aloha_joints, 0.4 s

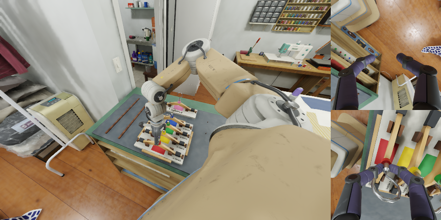R joints 102 40 -124 120 -62 -5 -139, 317 -282 118, 0 0 -100, 57 -82 0, 6, tips 0 -11 145, 0 12 145. L joints 111 33 -110 109 -77 14 51, 375 249 228, -1 0 -100, 39 92 0, 41, tips 0 29 146, 0 -29 146. Torso joints 634. Base. Head -48 43. Camera 72 -62 649, 49 -55 -68, -75 -67 0
[1.938, 0.585, -1.917, 1.900, -1.345, 0.241, 0.884, 0.33, 0.000, 0.029, 0.146, 0.000, -0.029, 0.146, 1.776, 0.692, -2.170, 2.089, -1.087, -0.087, -2.425, 0.05, 0.000, -0.011, 0.145, 0.000, 0.012, 0.145, 0.634, 0.000, 0.000, 0.000, -0.842, 0.749]

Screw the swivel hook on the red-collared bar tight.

[1.935, 0.585, -1.918, 1.900, -1.343, 0.238, 0.884, 0.33, 0.000, 0.029, 0.146, 0.000, -0.029, 0.146, 1.732, 0.709, -2.107, 2.081, -1.136, -0.098, -1.576, 0.00, 0.000, 0.019, 0.126, 0.000, -0.031, 0.114, 0.635, 0.000, 0.000, 0.000, -0.841, 0.749]
